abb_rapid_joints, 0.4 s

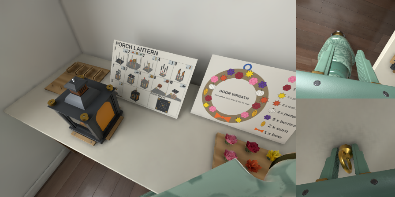R joints 152 121 -133 36 96 -88 8, 65 -792 12, 0 0 -100, 80 60 0, 25. L joints 74 94 -73 139 117 -101 -53, 299 369 198, 0 -1 -100, 77 -63 0, 40. Torso joints 313. Base. Head -20 51. Camera 147 -27 583, 59 -22 -78, -35 -94 0
T_ROB_R: MoveAbsJ [151.6,120.6,-132.7,36.3,96.3,-88.4,7.6], vmax, fine, tool0;
T_ROB_R: g_MoveTo 24.5;
T_ROB_L: MoveAbsJ [73.9,94.4,-72.8,139.5,117.5,-101.0,-52.5], vmax, fine, tool0;
T_ROB_L: g_MoveTo 40.2;
Set_torso [312.7];
Set_base [0.0,0.0,0.0];
Set_head [-20.5,51.0];

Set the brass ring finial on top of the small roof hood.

T_ROB_R: MoveAbsJ [146.6,121.3,-128.8,41.9,97.8,-90.8,10.9], vmax, fine, tool0;
T_ROB_R: g_MoveTo 11.9;
T_ROB_L: MoveAbsJ [73.9,94.5,-72.8,139.5,117.4,-100.9,-52.6], vmax, fine, tool0;
Set_head [-20.4,51.0];
